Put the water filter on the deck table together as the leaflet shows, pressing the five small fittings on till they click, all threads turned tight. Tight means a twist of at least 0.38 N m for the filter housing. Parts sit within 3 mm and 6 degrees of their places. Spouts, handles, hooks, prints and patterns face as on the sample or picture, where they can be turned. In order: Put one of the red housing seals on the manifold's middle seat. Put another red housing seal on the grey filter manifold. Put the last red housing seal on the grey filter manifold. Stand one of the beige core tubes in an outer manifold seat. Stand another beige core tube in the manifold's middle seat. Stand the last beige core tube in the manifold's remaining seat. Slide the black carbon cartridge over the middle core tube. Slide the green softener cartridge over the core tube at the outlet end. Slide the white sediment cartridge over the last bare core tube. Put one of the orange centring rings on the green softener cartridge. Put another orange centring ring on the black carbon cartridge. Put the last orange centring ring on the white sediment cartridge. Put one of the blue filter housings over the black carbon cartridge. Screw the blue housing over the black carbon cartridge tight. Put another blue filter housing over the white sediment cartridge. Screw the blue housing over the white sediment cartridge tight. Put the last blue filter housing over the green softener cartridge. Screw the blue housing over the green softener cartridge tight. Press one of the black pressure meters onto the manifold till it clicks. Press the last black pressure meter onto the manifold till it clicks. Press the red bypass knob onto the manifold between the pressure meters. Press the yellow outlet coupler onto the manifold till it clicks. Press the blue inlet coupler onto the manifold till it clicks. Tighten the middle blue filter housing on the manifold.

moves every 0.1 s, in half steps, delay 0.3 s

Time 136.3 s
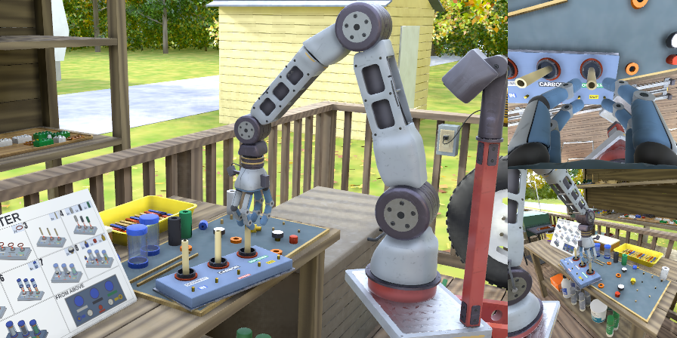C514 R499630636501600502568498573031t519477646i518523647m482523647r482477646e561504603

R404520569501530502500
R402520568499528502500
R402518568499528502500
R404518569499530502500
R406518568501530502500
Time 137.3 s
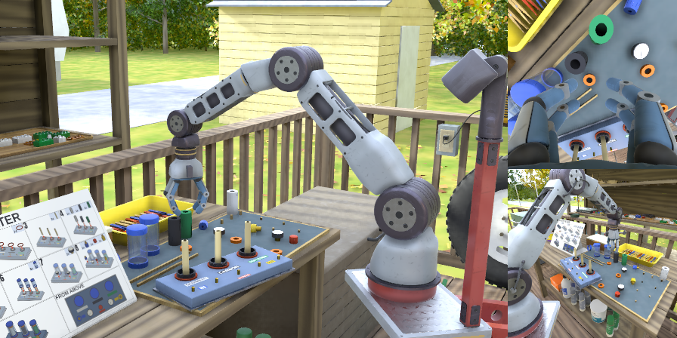C514 R451635670501600500595499532042t519471646i518529647m482529647r482471647e524532627

R493502504
R498500501499502502500
R500500500
R500500500500500500500
R500500500
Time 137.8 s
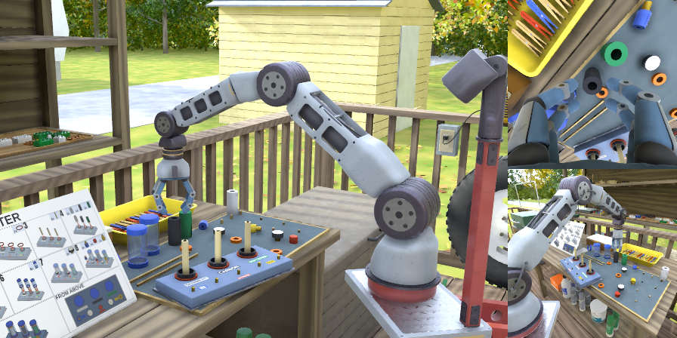C514 R443637676501600500597499524042t519471646i518529647m482529647r482471647e518540630

hold
hold
R500514500
R502530501
R502542501
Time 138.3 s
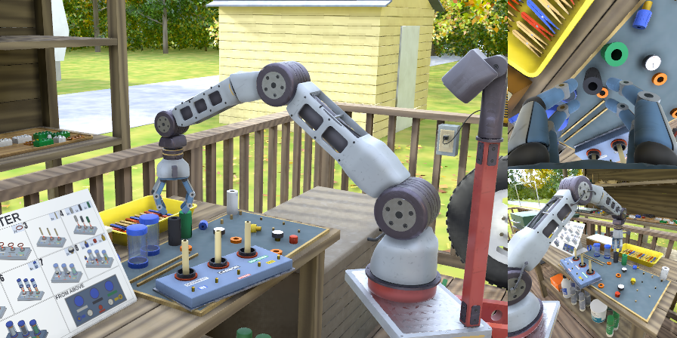C514 R442637676500600500597500523042t519471646i518529647m482529647r482471647e518540631

R499540502t500501500i500498500m500498500r500502500
R500534500t500505500i500494500m500495500r500505500
R500524500t500508500i500491500m500491500r500508500
R500512500t500511500i500489500m500489500r500511500
Rt500507500i500494500m500495500r500510500
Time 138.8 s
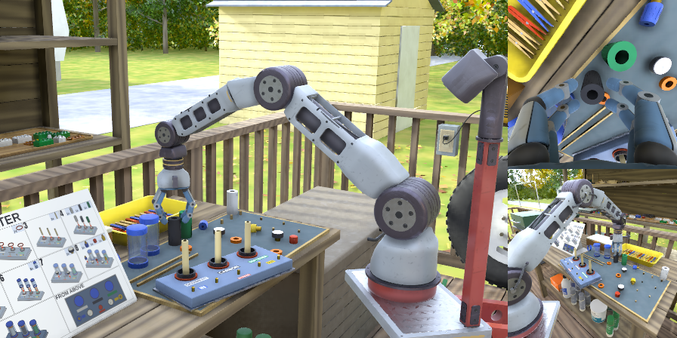C514 R443645676500600500597500523041t519472646i518528647m482528647r482472647e517542632

Rt500505500i500494500m500495500r500505500
Rt500501500i500497499m500497499r500502499
Rt500507498i500489496m500489497r500509497
Rt500512495i500482492m500482493r500517493
Ri500484493m500485494r500515494
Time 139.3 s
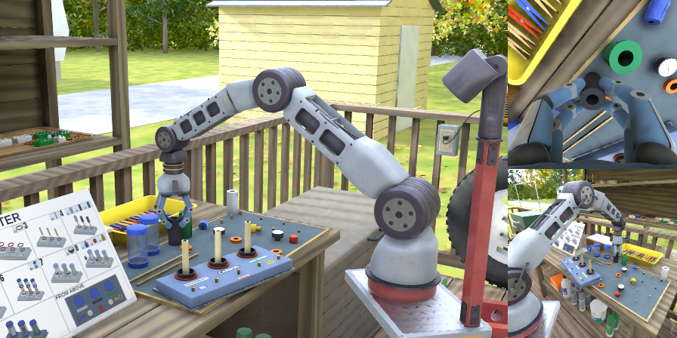C514 R443647676500600500597500523019t519483647i518517647m482518647r482483647e516543632

Rt500509496i500486494m500488495
Rt500508497i500487495r500512495
hold
Rr500513495
hold
R500496500
R501480496
